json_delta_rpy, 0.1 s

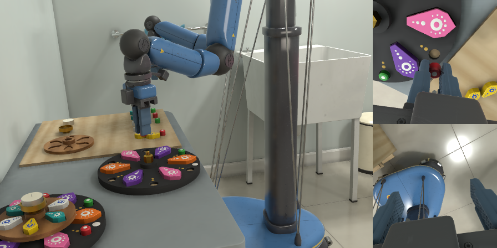R 362 -318 879, 0 0 -100, -17 -99 0, 94. L 370 483 879, 0 -1 -100, 56 -83 0, 17. Base. Camera 267 1516 1207, -1 -95 -30, -100 3 -6

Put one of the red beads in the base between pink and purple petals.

{"left": {"position": {"x": 0.0, "y": 0.1, "z": -7.2}, "grip": 0.10}}
